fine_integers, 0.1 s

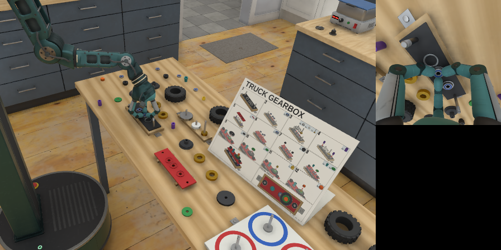R 450 -140 23, 1 0 -100, -65 76 -1, 16, tips 0 -16 136, 14 8 136, -14 8 136. Base. Camera 144 -1164 836, 34 70 -63, 91 -40 5
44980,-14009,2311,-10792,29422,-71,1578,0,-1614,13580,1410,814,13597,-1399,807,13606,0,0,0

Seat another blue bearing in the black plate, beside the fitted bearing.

44968,-14006,1706,-12341,28874,27,115,0,-216,12500,-495,-389,11906,506,-395,11915,2,0,0
